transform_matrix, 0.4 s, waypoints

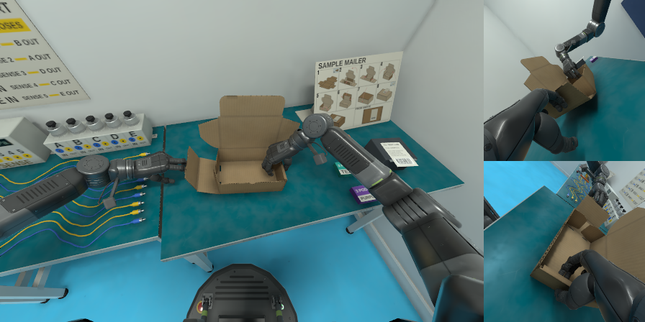R 482 -127 36, 0 -7 -100, -5 100 -7, 24, tips 15 26 124, 23 65 125, 6 65 125, -10 40 69, -21 39 60. L 446 215 64, 24 -47 -85, -26 81 -52, 60, tips 15 -9 125, 23 -84 125, 6 -84 125, -10 -40 66, -21 -39 60. Base. Head 0 47. Camera 115 1 571, 61 0 -79, 0 -100 0
right matrix: -0.999 -0.050 0.001 0.482 -0.050 0.996 -0.069 -0.127 0.002 -0.069 -0.998 0.036; gripper: 0.024; thumb: 0.015 0.026 0.124; index: 0.023 0.065 0.125; middle: 0.006 0.065 0.125; ring: -0.010 0.040 0.069; little: -0.021 0.039 0.060
left matrix: -0.934 -0.263 0.242 0.446 -0.350 0.811 -0.469 0.215 -0.072 -0.523 -0.849 0.064; gripper: 0.060; thumb: 0.015 -0.009 0.125; index: 0.023 -0.084 0.125; middle: 0.006 -0.084 0.125; ring: -0.010 -0.040 0.066; little: -0.021 -0.039 0.060
base: 0.000 0.000 0.000
head: -0.001 0.820

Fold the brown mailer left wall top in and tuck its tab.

right matrix: -0.999 -0.049 0.001 0.482 -0.049 0.997 -0.066 -0.127 0.002 -0.066 -0.998 0.036; gripper: 0.009; thumb: 0.015 0.033 0.123; middle: 0.006 0.066 0.125; ring: -0.010 0.040 0.066; little: -0.021 0.039 0.059
left matrix: -0.946 -0.178 0.271 0.454 -0.319 0.665 -0.675 0.163 -0.060 -0.725 -0.686 0.090; thumb: 0.015 -0.010 0.125; index: 0.023 -0.085 0.125; middle: 0.006 -0.085 0.125; little: -0.021 -0.039 0.059
